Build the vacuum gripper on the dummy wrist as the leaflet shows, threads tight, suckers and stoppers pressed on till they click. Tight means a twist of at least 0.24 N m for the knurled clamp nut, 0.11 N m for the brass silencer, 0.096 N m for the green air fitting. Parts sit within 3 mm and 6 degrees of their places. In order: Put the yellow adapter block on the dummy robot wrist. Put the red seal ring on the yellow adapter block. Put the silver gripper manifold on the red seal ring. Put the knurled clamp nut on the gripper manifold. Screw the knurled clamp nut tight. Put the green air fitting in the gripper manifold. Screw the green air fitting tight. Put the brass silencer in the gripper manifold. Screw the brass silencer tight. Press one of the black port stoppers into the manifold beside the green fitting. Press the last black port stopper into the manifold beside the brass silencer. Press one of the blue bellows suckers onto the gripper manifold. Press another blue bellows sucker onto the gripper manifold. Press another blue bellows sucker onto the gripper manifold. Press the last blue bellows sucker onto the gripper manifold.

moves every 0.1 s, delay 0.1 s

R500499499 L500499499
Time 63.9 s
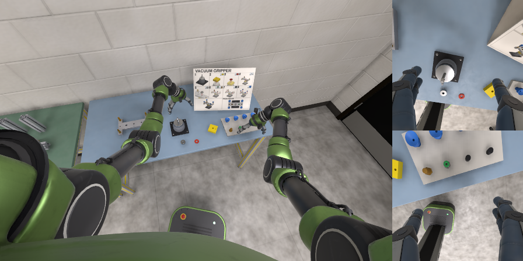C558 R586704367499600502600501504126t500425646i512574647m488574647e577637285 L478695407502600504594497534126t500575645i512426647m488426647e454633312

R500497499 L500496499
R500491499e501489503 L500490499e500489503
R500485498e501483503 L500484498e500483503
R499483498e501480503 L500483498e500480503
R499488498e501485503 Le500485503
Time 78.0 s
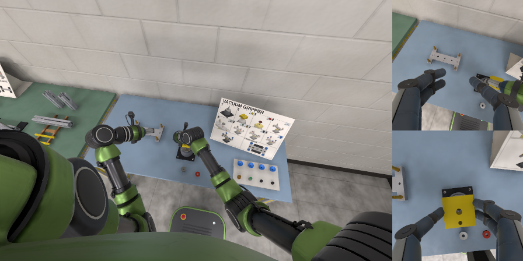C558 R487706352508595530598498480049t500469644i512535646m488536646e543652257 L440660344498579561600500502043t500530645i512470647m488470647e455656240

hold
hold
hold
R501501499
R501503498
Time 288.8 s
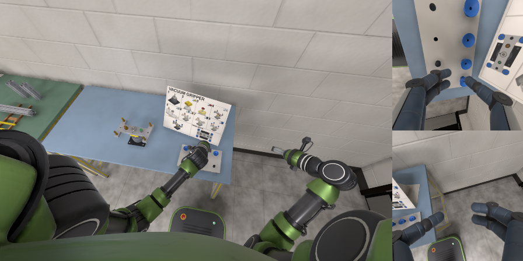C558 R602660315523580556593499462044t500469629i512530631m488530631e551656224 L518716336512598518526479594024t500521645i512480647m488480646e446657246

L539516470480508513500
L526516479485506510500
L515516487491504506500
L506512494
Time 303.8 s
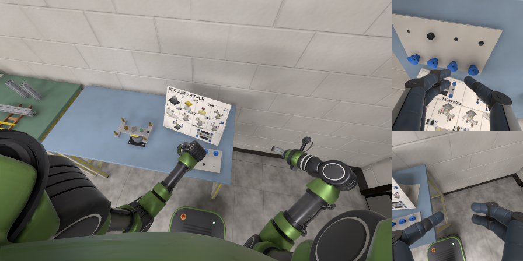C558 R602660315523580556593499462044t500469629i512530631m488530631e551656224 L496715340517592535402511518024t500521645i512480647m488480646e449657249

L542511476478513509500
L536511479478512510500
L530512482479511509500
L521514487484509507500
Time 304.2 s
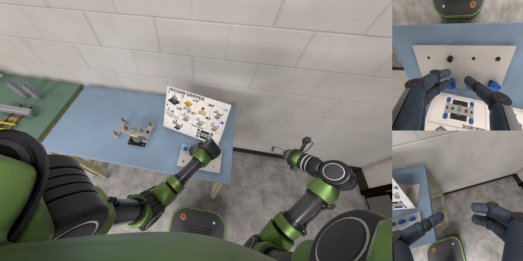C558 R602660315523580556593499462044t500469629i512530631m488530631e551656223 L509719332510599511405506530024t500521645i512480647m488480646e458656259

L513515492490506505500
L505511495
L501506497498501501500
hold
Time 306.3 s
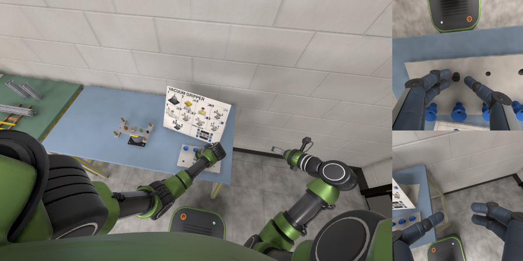C558 R602660315523580556593499462044t500469629i512530631m488530631e551656223 L513734329505600498407505535024t500521645i512480647m488480646e467654267

Lt500496500i500504500m500504500
Li500505500
Lt500496500i500505500m500504500
Lt500496500i500505500m500504500
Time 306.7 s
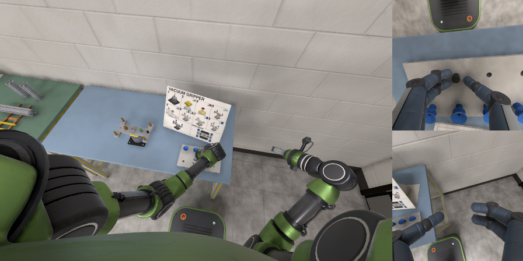C558 R602660315523580556593499462044t500469629i512530631m488530631e551656223 L513735329505600498407505536019t500518645i512482647m488482646e467654267

Lt500496500i500505500m500504500
Lt500496500i500505500m500504500
Lt500496500i500505500m500504500
Lt500496500i500505500m500505500
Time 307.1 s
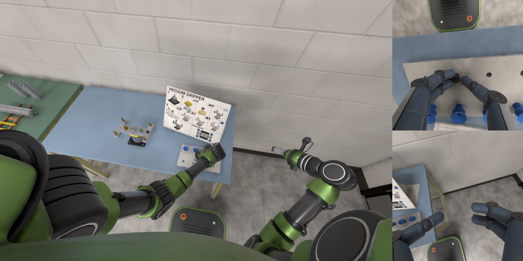C558 R602660315523580556593499462044t500469629i512530631m488530631e551656223 L513735329505600498407505536011t500514645i512487647m488486646e467654267

Lt500501500i500501500m500502500
Lt500497498i500503498m500502498
Lt500492496i500506497m500505497
Lt500489495i500508496m500507497
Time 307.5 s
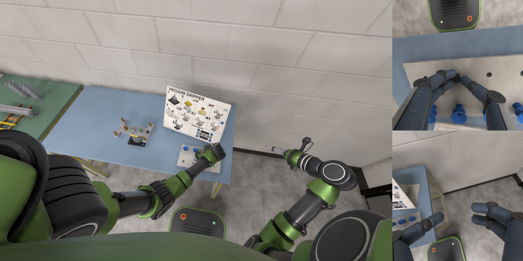C558 R602660315523580556593499462044t500469629i512530631m488530631e551656223 L513735329505600498407505536008t500513646i512489647m488488647e467654267

hold
hold
L499488500t500492497
L498476503500498500500
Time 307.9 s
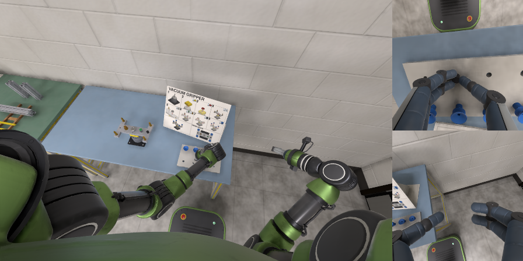C558 R602660315523580556593499462044t500469629i512530631m488530631e551656223 L513735329505600498407505536004t500511644i512490646m488488646e467654267

L492467515500489499500
L485466528500478498500
L477470543501469498500
L472475553501464498500
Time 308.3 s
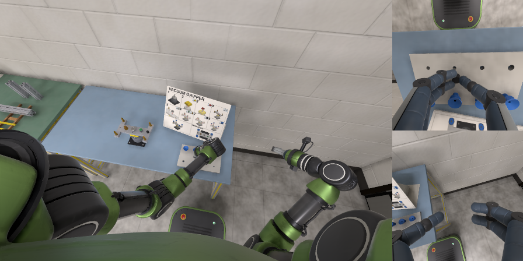C558 R602660315523580556593499462044t500469629i512530631m488530631e551656224 L511727333506600499404506527004t500511644i512490646m488488646e466654268

L467482559501463498500
L464489562502461498500
L460496561501460498500
L458501558501457499500
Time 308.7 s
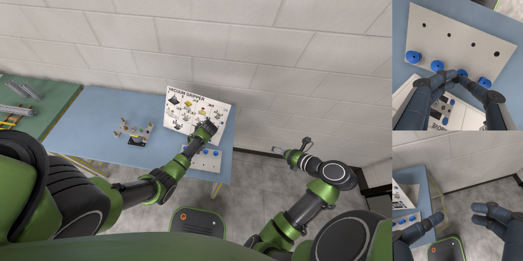C558 R602660315523580556593499462044t500469629i512530631m488530631e551656223 L502720351508600503401508487004t500511644i512490646m488489646e469650279

L456503553500455499500
L456502548500454500500
L455499542499454500500
L456495537499454500500
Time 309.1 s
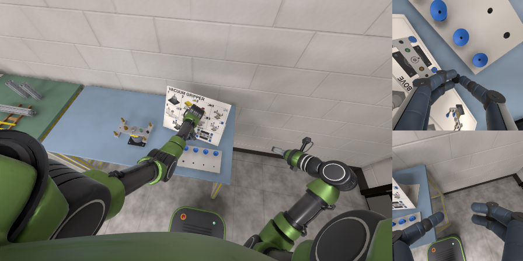C558 R602660315523580556593499462044t500469629i512530631m488530631e551656223 L489721369507600507419510443004t500511644i512490646m488488646e468642297

L456491532499453500500
L456487529499453500500
L456483526499453499500
L455481525499453499500
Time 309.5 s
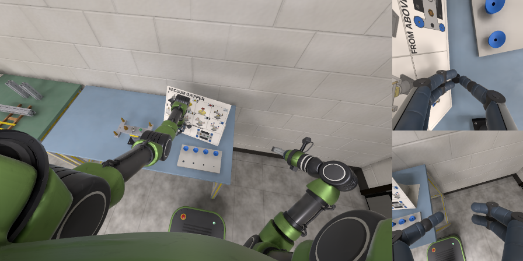C558 R602660314523580556593499462044t500469629i512530631m488530631e551656223 L476720380503600508457509410004t500511644i512490646m488488646e464632312

L455479523499453499500
L454478523499454499500
L454477522499454499500
L453477521500454499500
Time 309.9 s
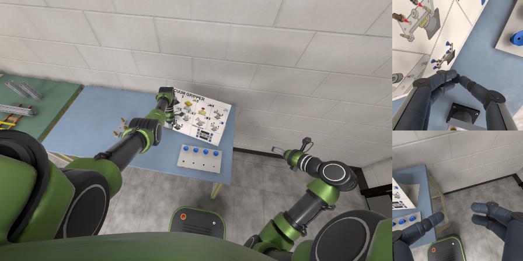C558 R602660314523580556593499462044t500469629i512530631m488530631e551656223 L462714388500600508508508401004t500511644i512490646m488488646e455624321

L451477519500453499500
L448478516500453499500
L444479512499453499500
L440481508499453499500
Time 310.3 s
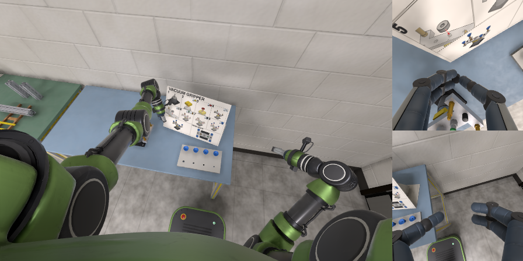C558 R602660314523580556593499462044t500469629i512530631m488530631e551656223 L446707395497600507556507417004t500511644i512490646m488488646e444619325

L437483503499454499500
L434484497499454499500m500508497
L432486492499454499500
L431486488499453500500
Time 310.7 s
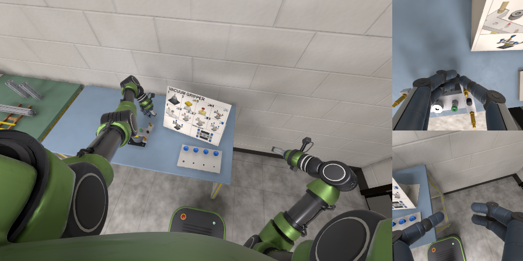C558 R602660314523580556593499462044t500469629i512530631m488530631e551656223 L427701398495600503589506455004t500511644i512490646m488489646e433620323

L432487485499453500500
L434489482499453500500
L436491480500453500500
L440495479500453500500
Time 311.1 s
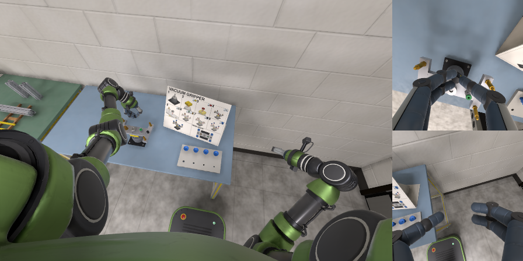C558 R602660314523580556593499462044t500469629i512530631m488530631e551656223 L408698395495600499600505499004t500511644i512490646m488489646e423625315

L446502478501454501500
L454508478501456501500
L467515481501463501500
L479519485501472501500
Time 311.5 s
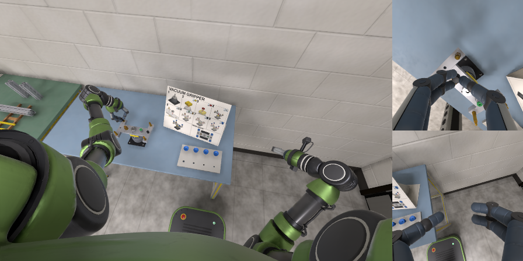C558 R602660315523580556593499462044t500469629i512530631m488530631e552656223 L389697389496600497587505548004t500511644i512490646m488489646e418631306

L489521491500483501500
L495520495500491500500
L498514497500496500500
hold
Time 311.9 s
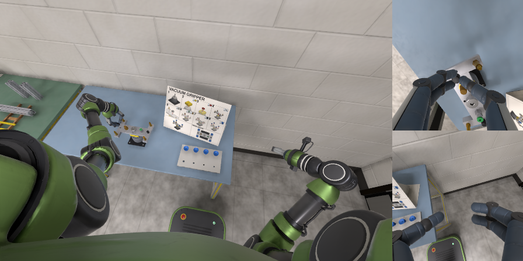C558 R602660315523580556593499462044t500469629i512530631m488530631e552656223 L381704385497600496568505573004t500511644i512490646m488489646e417634302

hold
hold
hold
hold
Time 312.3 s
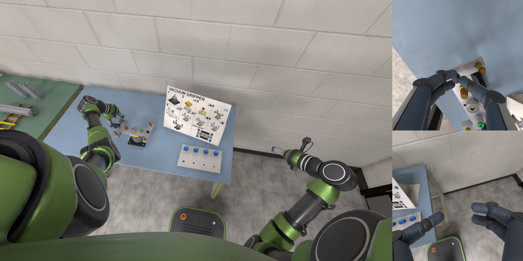C558 R602660315523580556593499462044t500469629i512530631m488530631e552656223 L381706384497600496567505574004t500511644i512490646m488489646e417634302

hold
L502498499
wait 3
L502500497501500501500
L502501496
L502502496
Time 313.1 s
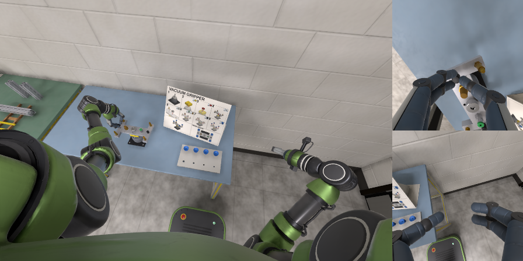C558 R602660315523580556593499462044t500469629i512530631m488530631e552656223 L381706384497600496567505574004t500511644i512490646m488489646e417634301

L501503497501500500500
L501503498
L501504499
L501506499
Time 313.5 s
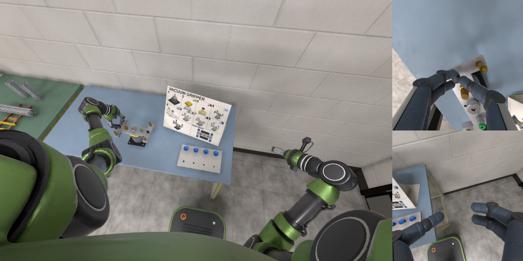C558 R602660315523580556593499462044t500469629i512530631m488530631e551656223 L381708383496600497567505574004t500511644i512490646m488489646e418635300

L500507499
hold
hold
hold
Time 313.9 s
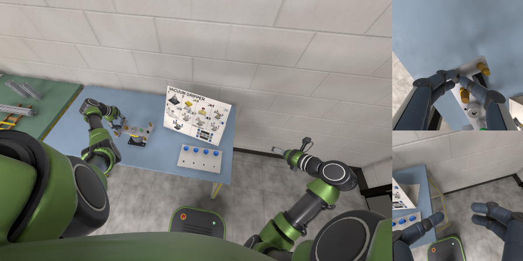C558 R602660315523580556593499462044t500469629i512530631m488530631e551656223 L381710384496600497567505574004t500511644i512490646m488489646e417635301

hold
L501502499t500491496i500508497m500509496
L501504499t500488495i500510496m500511495
L501507499i500511496m500512495
L501508499
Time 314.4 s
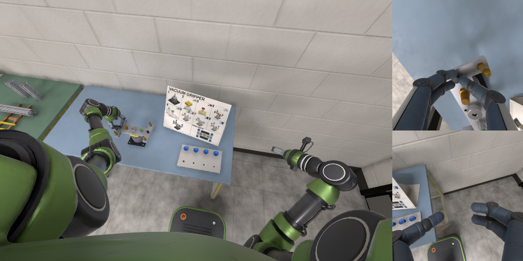C558 R602660315523580556593499462044t500469629i512530631m488530631e551656223 L381711384496600497567505574004t500511644i512490646m488489646e417635301

Lt500488495
hold
hold
hold
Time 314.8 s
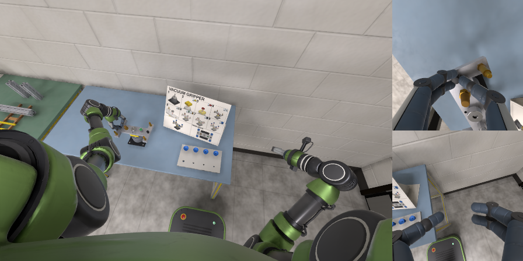C558 R602660315523580556593499462044t500469629i512530631m488530631e551656224 L381711384496600498567504574003t500510644i512491646m488489645e416634303

L501501498
L501497498
L501497498
hold
hold
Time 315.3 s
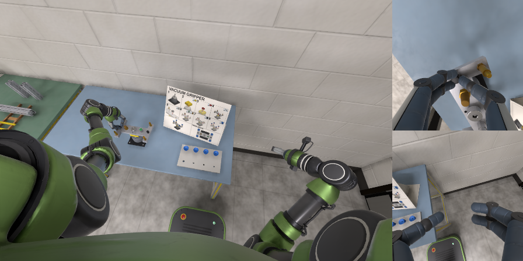C558 R602660315523580556593499462044t500469629i512530631m488530631e552656223 L381711384496600497567505574003t500510644i512491646m488489646e417634302

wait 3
Lt500494498i500505498m500506498
Lt500499500i500501500m500501500
Lt500501500i500498500m500499500
Lt500503500i500497500m500497500
Lt500504499i500496499m500496499
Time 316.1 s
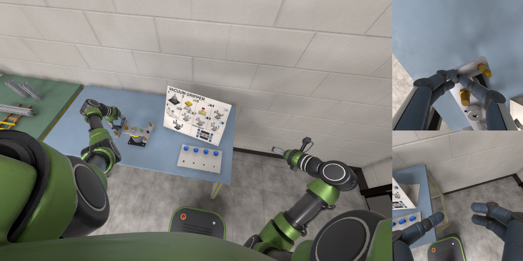C558 R602660315523580556593499462044t500469629i512530631m488530631e552656223 L381711383496600497567504574006t500512645i512490647m488488646e417635301

Lt500506500i500492500m500494500
Li500491500m500493500
Lt500504501i500492500m500496501
Li500497500
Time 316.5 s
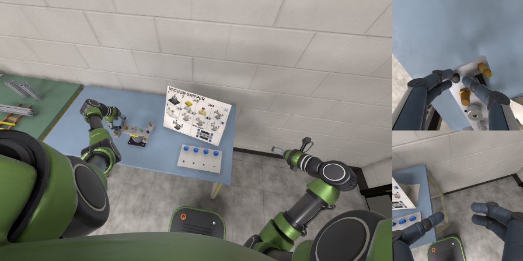C558 R602660315523580556593499462044t500469629i512530631m488530631e551656223 L381711383497600497567504574018t500518645i512482646m488482646e417635301

Lt500502501
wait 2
L501487499
L503475499501500501500t500505500i500496500m500496500
L509466499506503502500t500511500i500490500m500489500
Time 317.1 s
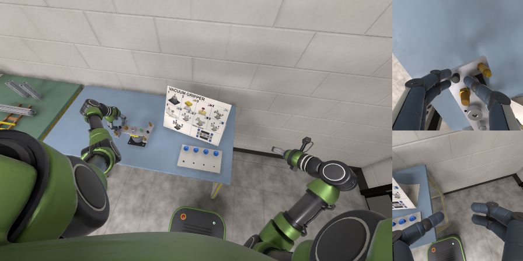C558 R602660315523580556593499462044t500469629i512530631m488530631e552656223 L381710383497600497567504574022t500520646i512480646m488481646e417635301

L518465498512506504500
L530470495517509506500
L539476493520511507500
L548483491521512508500
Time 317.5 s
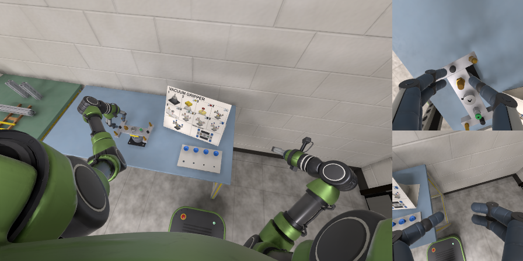C558 R602660315524580556593499462044t500469629i512530631m488530631e552656223 L385700384493599507571500571041t500530646i512472646m488471647e423642294

L554489489522513508500
L561494487522514507500
L565498485522514506500
L568501484521514506500
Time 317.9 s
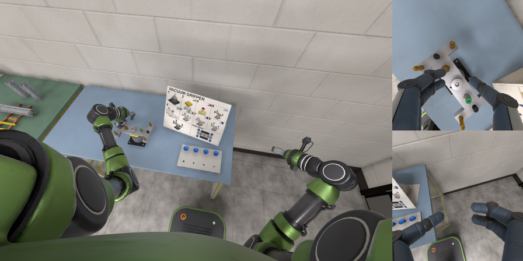C558 R602660315523580556593499462044t500469629i512530631m488530631e551656223 L401696382487594531580491559043t500531646i512471646m488470647e435651278

L569504483520515505500
L570506482518515504500
L570507482516515503500
L569508482514515502500
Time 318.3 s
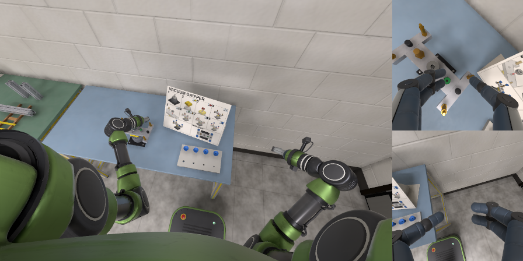C558 R602660315523580556593499462044t500469629i512530631m488530631e551656223 L422697378489584553589485543043t500531646i512470646m488470647e446656260

L569509482511516501500
L568510482508516500500
L568510481506516500500
L568511481503516500500
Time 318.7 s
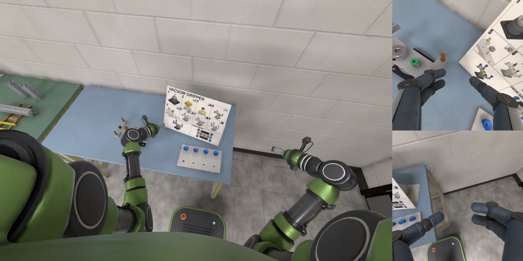C558 R602660315523580556593499462044t500469629i512530631m488530631e551656224 L445699373497576565595483525043t500531646i512470646m488470647e451657248

L568511481501517500500
L568512481498517501500
L567512481495516501500
L567513481492516502500
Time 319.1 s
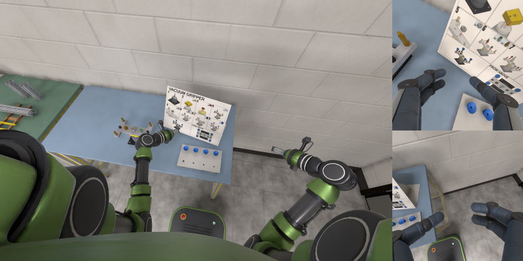C558 R602660315523580556593499462044t500469629i512530631m488530631e551656224 L467703367508575566598483508043t500531646i512470646m488470647e450656243

L567513481490516502500
L567513481487515504500
L567513480485515505500
L567513480483514507500
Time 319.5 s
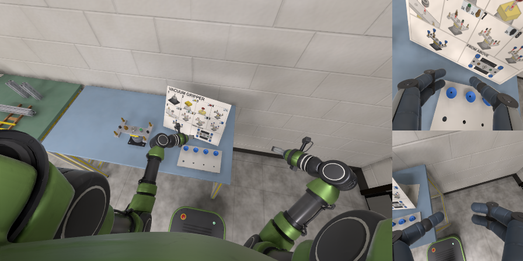C558 R602660315523580556593499462044t500469629i512530631m488530631e551656224 L486707362515580558599485494043t500531646i512470646m488470647e449657246

L567513480482514508500
L565513480480513510500
L564512480479512511500
L560512481479511512500
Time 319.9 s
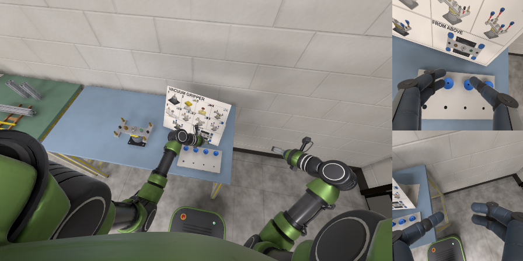C558 R602660315523580556593499462044t500469629i512530631m488530631e551656223 L510712354515592537598492480043t500531646i512470646m488470647e452657257

L556511482479510513500
L549511483480509514500
L541511485482508513500
L528512489487506510500
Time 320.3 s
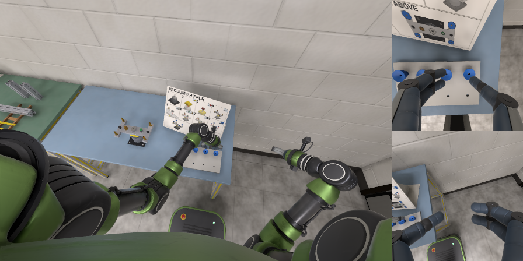C558 R602660315523580556593499462044t500469629i512530631m488530631e551656223 L528717348504599514595501470043t500531646i512470646m488470647e463653272

L516514493492504506500
L506511496496502503500
hold
hold
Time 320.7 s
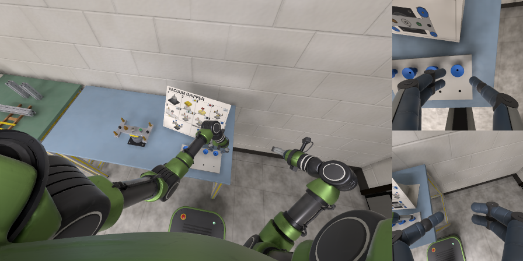C558 R601660315523580556593499462044t500469629i512530631m488530631e550656223 L534721345495600503593506464043t500531646i512470646m488470647e471649280

hold
hold
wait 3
L498500500
hold
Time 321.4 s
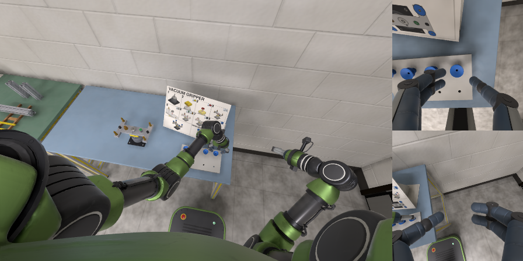C558 R602660315523580556593499462044t500469629i512530631m488530631e551656223 L535722345495600502593506464043t500531646i512470646m488470647e472649281

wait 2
L499499499
hold
L499500499
L499507499
L499514499500499500500
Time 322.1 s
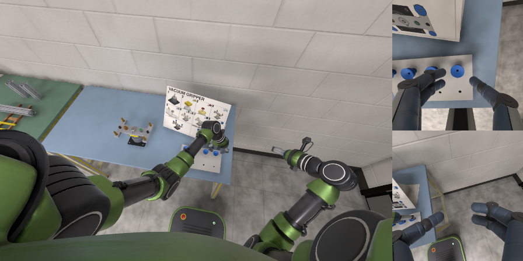C558 R602660315523580556593499462044t500469629i512530631m488530631e551656223 L535722345495600502593506464043t500531646i512470646m488470647e471649281

L500519499
L500520499
L500519499
L499517499
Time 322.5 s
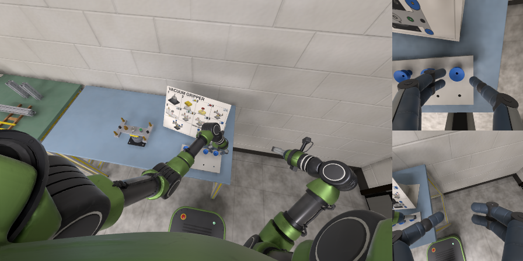C558 R602660315523580556593499462044t500469629i512530631m488530631e551656223 L535727345495600502593506465043t500531646i512470646m488470647e472648282

L499512499
hold
hold
Lt500495500i500504500m500504500
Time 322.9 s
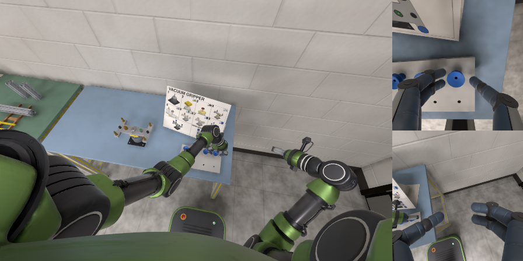C558 R602660315523580556593499462044t500469629i512530631m488530631e551656223 L535732345495600502593506465043t500531646i512470646m488470647e473648283

Lm500505500
Lt500495500i500504500
Lt500495500i500504500m500505500
Lt500495500i500504500m500505500
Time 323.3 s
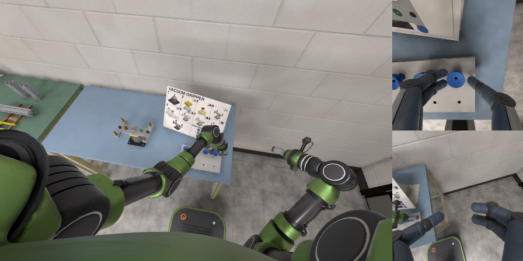C558 R602660315523580556593499462044t500469629i512530631m488530631e551656223 L535732345495600502593506465035t500526646i512474646m488474646e473648283

Lt500495500i500504500m500505500
Lt500495500i500504500m500505500
Lt500499500i500504500m500501500
Lt500494498i500504499m500504499
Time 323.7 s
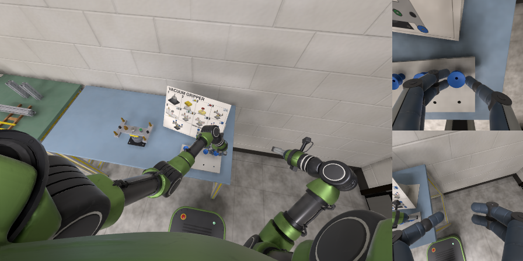C558 R602660315523580556593499462044t500469629i512530631m488530631e551656223 L535732345495600502593506465027t500522646i512477646m488478647e473648283

Lt500483492i500512496m500513495
Lt500473487i500519493m500521492
Lt500472486i500522492m500523491
Li500522491
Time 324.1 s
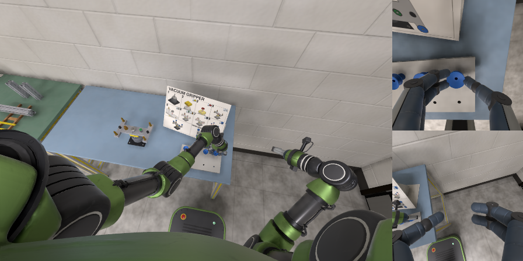C558 R602660315523580556593499462044t500469629i512530631m488530631e551656223 L535732345495600502593506465023t500519644i512478646m488479646e473648283

Lt500475488m500523491
hold
hold
L499487499
L497475500500499500500
